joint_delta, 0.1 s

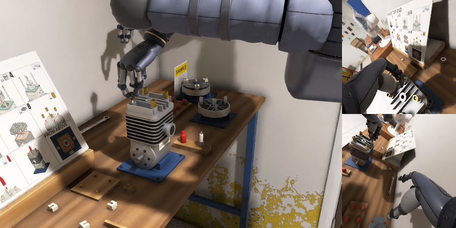R joints 106 57 -112 75 130 -60 -55, 601 -326 1092, 0 0 -100, 48 88 0, 96, tips 15 -12 123, 24 104 125, 7 106 125, -10 40 66, -21 39 59. L joints 94 2 -103 91 70 -109 146, 507 -5 1024, 6 1 -100, -54 -84 -4, 5, tips 14 -36 124, 24 -55 126, 6 -56 125, -10 -43 56, -22 -41 51. Torso joints 760. Base. Camera 176 841 1380, 24 -88 -42, -97 -25 -1

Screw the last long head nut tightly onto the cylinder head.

R500500500500500500500500t500500500i500502499m500500500r500500500l500500500 L510496483498512516506495t500493498i499505499m500503499r500500500l500500500 B500500500
